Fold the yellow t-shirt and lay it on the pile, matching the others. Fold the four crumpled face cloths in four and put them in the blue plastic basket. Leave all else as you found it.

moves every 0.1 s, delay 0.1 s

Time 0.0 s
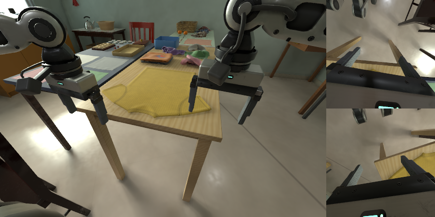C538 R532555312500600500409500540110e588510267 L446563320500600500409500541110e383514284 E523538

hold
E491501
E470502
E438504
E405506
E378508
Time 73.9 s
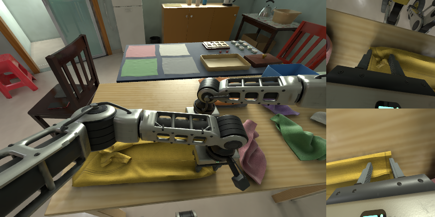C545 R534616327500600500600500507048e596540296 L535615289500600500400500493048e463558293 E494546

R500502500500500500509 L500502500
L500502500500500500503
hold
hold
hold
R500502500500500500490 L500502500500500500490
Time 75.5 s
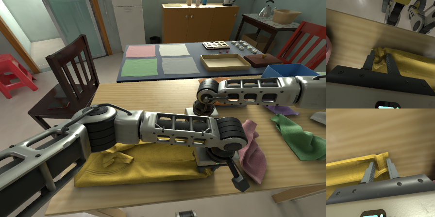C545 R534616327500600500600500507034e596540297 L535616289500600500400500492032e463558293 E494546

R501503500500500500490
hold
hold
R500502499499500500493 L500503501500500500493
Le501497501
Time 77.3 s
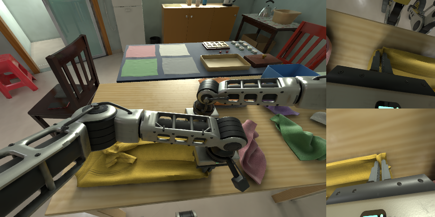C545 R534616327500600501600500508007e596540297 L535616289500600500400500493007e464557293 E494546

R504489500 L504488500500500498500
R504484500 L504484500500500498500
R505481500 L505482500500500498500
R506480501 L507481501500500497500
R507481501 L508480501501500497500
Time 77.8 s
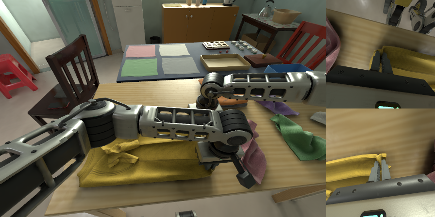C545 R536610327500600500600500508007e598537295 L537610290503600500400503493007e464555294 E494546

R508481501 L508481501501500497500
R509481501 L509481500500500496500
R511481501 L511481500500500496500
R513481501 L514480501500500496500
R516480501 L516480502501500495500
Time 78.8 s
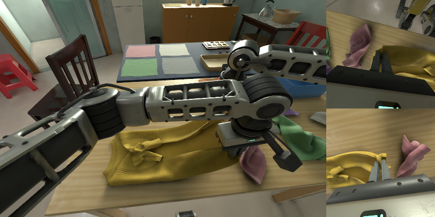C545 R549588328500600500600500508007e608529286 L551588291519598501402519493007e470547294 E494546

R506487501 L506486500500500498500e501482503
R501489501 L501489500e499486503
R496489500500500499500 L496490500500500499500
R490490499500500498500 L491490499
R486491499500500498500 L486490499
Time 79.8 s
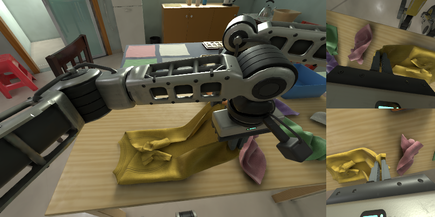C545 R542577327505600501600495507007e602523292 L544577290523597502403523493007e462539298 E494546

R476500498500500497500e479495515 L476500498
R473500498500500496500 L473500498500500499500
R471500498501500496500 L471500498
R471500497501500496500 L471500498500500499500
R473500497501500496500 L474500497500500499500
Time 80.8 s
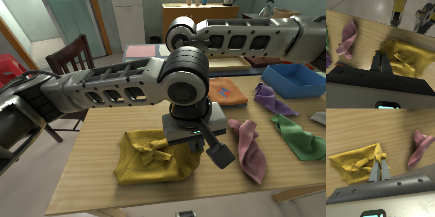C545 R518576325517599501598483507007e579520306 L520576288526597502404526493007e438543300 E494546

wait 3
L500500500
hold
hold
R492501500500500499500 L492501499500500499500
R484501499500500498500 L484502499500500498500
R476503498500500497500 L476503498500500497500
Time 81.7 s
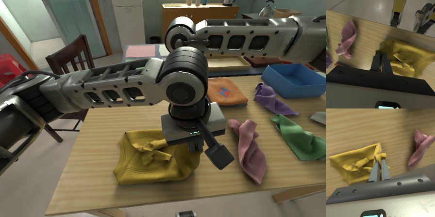C545 R517577326517598501598483507007e577520306 L519576288526597502404526493007e436544300 E494546

R472504497501500497500 L472504497500500497500
R468505497501500497500 L468505497500500497500
R466506497500500498500 L466506497500500497500
R467507497500500498500 L467506497500500497500
R469508497500500498500 L469508497500500497500
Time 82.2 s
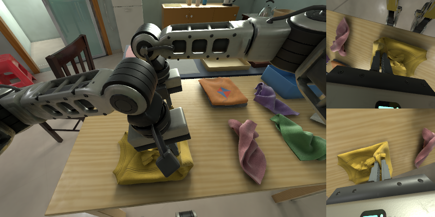C545 R501579324522597502597478507007e560521310 L503579287532595503405532493007e418548295 E494546

R471510497 L470510498500500497500
R472513498501500499500 L472513498500500497500
R473516498 L473517497500500497500
R474519497500500499500 L474520497500500497500
R476520498 L476520498500500497500
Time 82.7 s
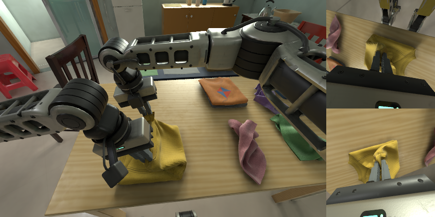C545 R485585323525597502597475507007e542524310 L487585286537593503408537493007e397553281 E494546

R479521499 L479520499500500498500
R482520499 L482520498500500498500
R485520498 L484521498
R486520498 L486520499
R488520499 L488519499500500499500
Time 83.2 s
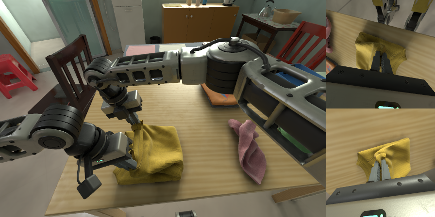C545 R475596322526597502596474507007e530531307 L476596285541591503409541493007e384556266 E494546

R491516500 L491516499
R493511500 L493512500
R496506499 L497506500
L499502500
hold
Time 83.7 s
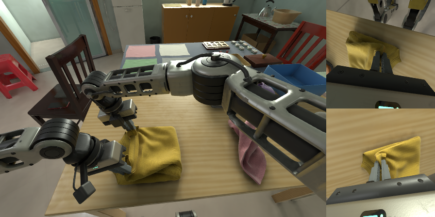C545 R470604322526597502596474507007e524536305 L472604285542591503410542493007e381556259 E494546

hold
hold
L500500500
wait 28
R499503500 L498503499
R497507500 L496506499
R495510500500500501500 L494510499
R494511500500500502500 L493511498
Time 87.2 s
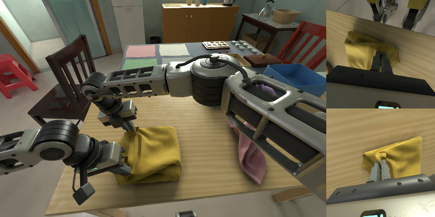C545 R469605322526597502596474507007e524537304 L471605285542591503410542493007e380557258 E494546

R494512500 L493512497
R494512500500499501500 L493512498
R495510500500500501500 L494510499
R496507500500500501500 L496507499
L498503499
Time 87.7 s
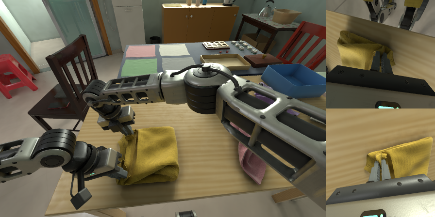C545 R466611322523597502597477507007e521540303 L467611284542591503410542493007e378557253 E494546

R499501500
hold
hold
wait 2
R500500500500500500513 L500500500500500500513
L499499500
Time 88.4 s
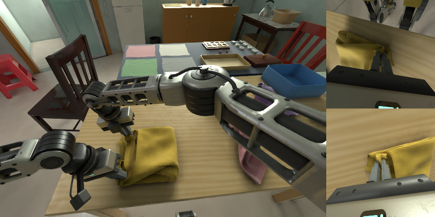C545 R466612322523597502597477507010e520541302 L467612284542591503410542493007e378557253 E494546

R500499500
R500498500500500501500 L499499500500500500515
R499495500500500502500 L497496500500500502500e499494503
R498491500500500503500 L495492500500500503516
R498486499500500505503 L493489501500500505500
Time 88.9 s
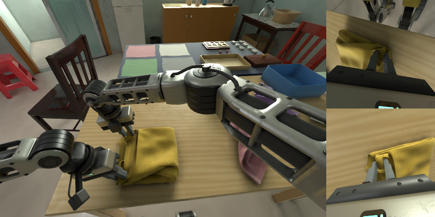C545 R465611322521598502598479507020e521540303 L466611284540591503409541493023e377556253 E494546

R498483499499500506504 L492486501500500506500
R498482499499500506500 L493483502499500507500
R499481499499500506500 L494483503499500508500
R504481498499500505500 L496482505499501509500
R511481498500500505505 L497480507499501510500
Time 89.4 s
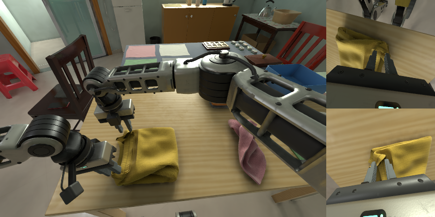C545 R465601321510599501599490507024e528536306 L462602285529596502404529493023e378552257 E494546

R520480498500500505500 L497477511499500511500
R529478499499500504503 L497476514499500511500
R536478498499500504500 L497477516499500511500
R540479497499500504504 L498479515499500511500
R542481497499500505500 L499482512499500509500
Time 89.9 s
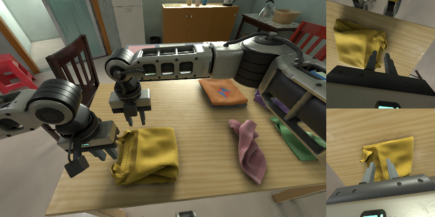C545 R479590320501600501600499507036e547530311 L460590292509600501401509493023e386548272 E494546

R543484497499500505504 L499487509499500507500
R542489496499500505500 L499493505
R540493495499500506505 L500498502500500501500
R538499494499500507500
R537503494498500509506
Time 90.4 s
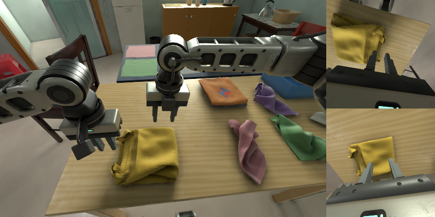C545 R502583318490599500599510507045e576528307 L460585295500600500400500493023e391545279 E494546

R538507493498500512500
R539510492499500514506
R537511491499500514500
R534511492498500513503
R527510494498500510500
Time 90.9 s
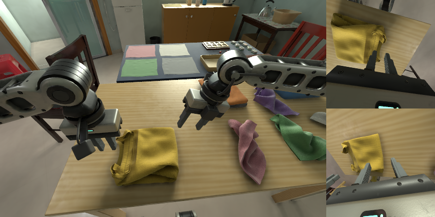C545 R522588313466594498594534507060e605534290 L460585295500600500400500493023e391545279 E494546

R520508495499500507500
R510505497500500504500
R503502499
hold
hold
R499501500500500501500 L503500501501504499506
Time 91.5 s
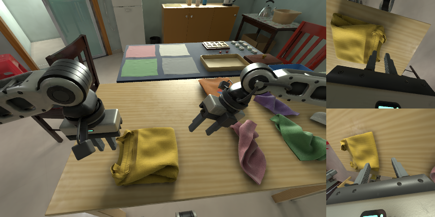C545 R529590311458591497590542507060e615536277 L460585295500600500400500493023e391545279 E494546

R498502499499500503500 L505501502502508498514
R498504499499500504500 L508502503502511497500
R497504499500500505497 L509503504503513496509
R496505499500500506500 L510504505504515496500
R496505499500500506500 L511504505504517496509
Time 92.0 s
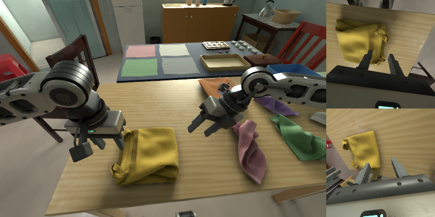C545 R528592311453588497588548506059e616537276 L463586296505600503400505509046e391546279 E494546

R496506498499500506500 L512505504504518495500
R496506498499500506500 L512505505504517495508
R496506498499500506500 L512505505504517495500
R496506499500501506500 L512505505504517495508
R495506499500500505500 L512505504504517496500e501501501
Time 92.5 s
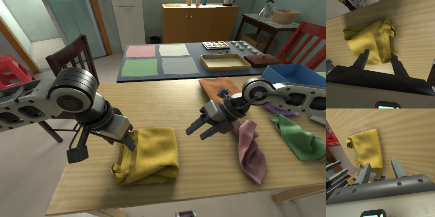C545 R525595310443582496582557506057e617539273 L470589299515599507409511541063e392548279 E494546

R495506498500500505497e500502499 L512505504504517496508
R495506498499500505497e500500500 L512506505505517495500
R495506499499500505500 L512507504504517495508
R495506498500500505500 L512506504504518495500
R495507498500500505500 L513507504504518495507
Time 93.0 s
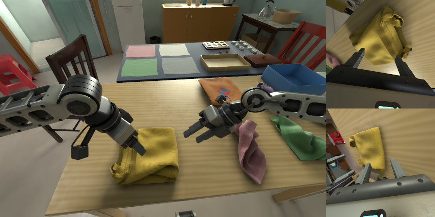C545 R523598309435576495576565505054e617541273 L476592301526596508428514568087e393550279 E494546

R495507498499500504500 L513508504505517495500
R494507499499500503500 L513508504505516495505
R494506499500500502500 L512508504504515495500
R495507499500500502500 L512508503504515496500
R494507499 L511509502504513496500
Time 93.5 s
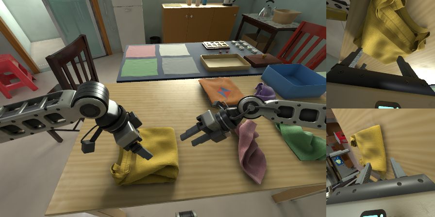C545 R520602308430571495571570505054e616543273 L483596303537593505455513588099e394553279 E494546

R494507499 L509509502503511496500
R494507499 L508510502503509497500
R494507499 L509511501503508497500
R493507499 L509514500504508497500
R494508499 L508515500504508497500
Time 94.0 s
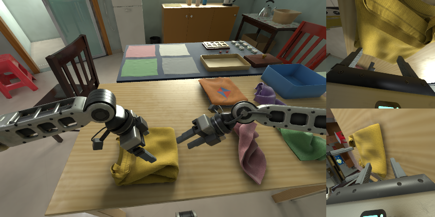C545 R516606308429570495570571505054e615546275 L489601304544590502475510596099e396557279 E494546

R494507499 L507516500504507498500
R494507500 L506516501504507498500
R495506500 L506515500504506498500
R496505499 L506514500504505498500
R497504499 L504511500503503499500
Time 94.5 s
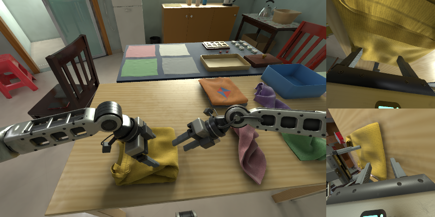C545 R513609308429570495570571505054e612548277 L492610304548587503489503599099e398562277 E494546

R497503500 L503508500502502499500
hold
hold
L500501500
hold
R500500500
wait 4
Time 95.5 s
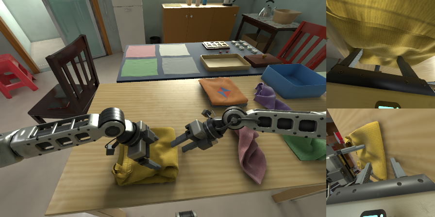C545 R512611307429570495570571505054e611549278 L494613304550587503493500600099e399564277 E494546

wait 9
R498501500
R495501500
R493501499
R492501499
R491501499
R491501499
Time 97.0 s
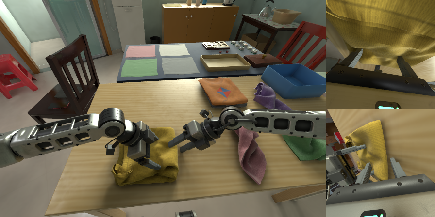C545 R510611307429571495570571505054e610550280 L494613304550587503493500600099e399564277 E494546

R490501499
R490501499
R491501499
R490501499
R491501499
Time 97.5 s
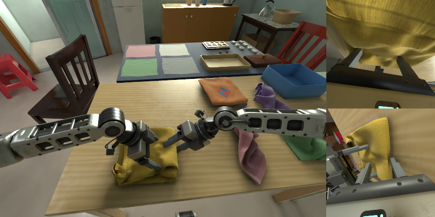C545 R505611307429571495570571505054e607551283 L494613304550587503493500600099e399564277 E494546

R492501499
R493501499
R495501499
hold
R498501500
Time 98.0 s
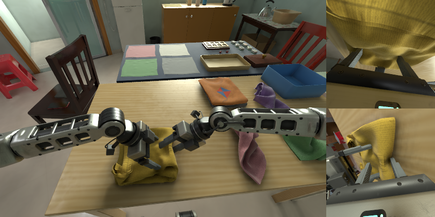C545 R502611307430571495571571505054e605552285 L494613304550587503493500600099e399564277 E494546

hold
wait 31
R500502500500500500489
R500503500500500500478
R501503500
R502503501500500501489
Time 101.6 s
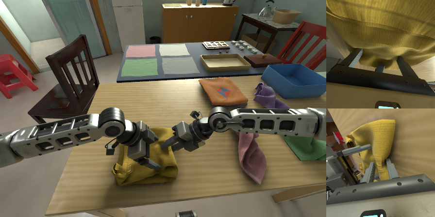C545 R501612306430571495571570505032e605552285 L494613304550587503493500600099e399564277 E494546

R503503501
R502503500500500500490
R502502500
R502503500500500500494
R502503501500500500494
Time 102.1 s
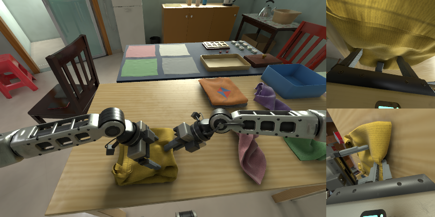C545 R503613307429571495570571505005e605553284 L494613304550587503493500600099e399564277 E494546

R502503501
hold
hold
R500501500500500500490
hold
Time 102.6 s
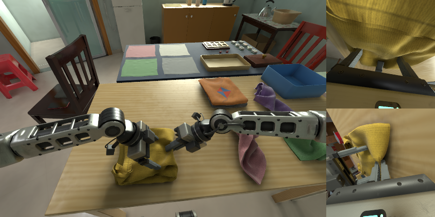C545 R503614307429570495570571505004e606553284 L494613304550587503493500600099e399564277 E494546

hold
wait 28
L498499501500500504503
L495496501500500508506
L493495501499500511500
L491496501499500513500
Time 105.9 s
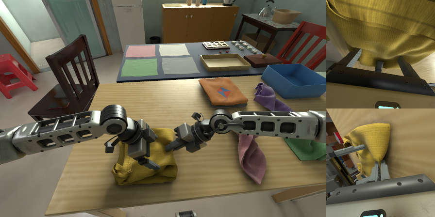C545 R503614307429570495570571505004e606553284 L493612304543590503493500600104e400562279 E494546

L489498502499500514500
L487500501499500516504
L485502500498500517500e513487515
L484503500498500517500
L483504500499500515500
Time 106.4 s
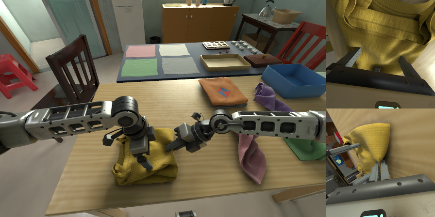C545 R503614307429570495570571505004e606553284 L486612305516599501493500600108e406557286 E494546

L482504500499500512500
L483503500499500507500
L485503499499500504500
L486503499
L487503499
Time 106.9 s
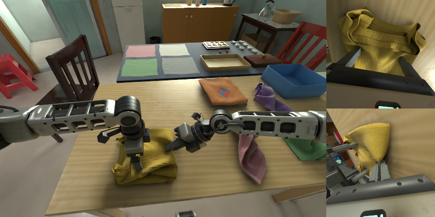C545 R503614307429570495570571505004e606553284 L477613305500600500492500600108e407554288 E494546

L487503499
L488502499
L487502499
L487502499
L487502499
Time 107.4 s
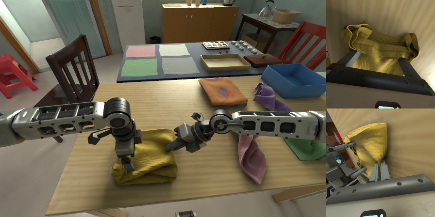C545 R503614307429570495570571505004e606553284 L470614304500600500492500600108e402554285 E494546

L487502499
L487501499
L487501499
R501501500 L487502498
L486502498500501501500
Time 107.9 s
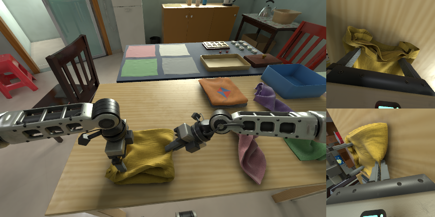C545 R503614307429570495570571505004e605553284 L464615304501600500492500600108e396553281 E494546

L486501498
L487501499
L489501499
L489501499
L489501499
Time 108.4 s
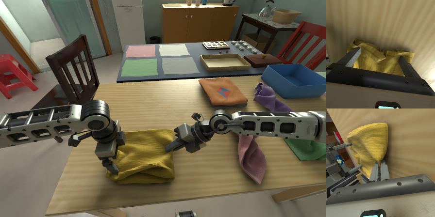C545 R503614307429570495570571505004e606553284 L457615303500600500493500600108e391551277 E494546

L489501500
L489501500
L489501499
L489500499
L488498499
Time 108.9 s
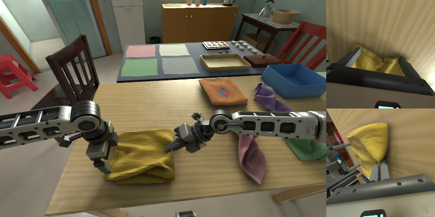C545 R503614307429570495570571505004e606553284 L451615303500600500493500600108e387550273 E494546

L487494499
L486488500
L484482501
L484477501
L484475500
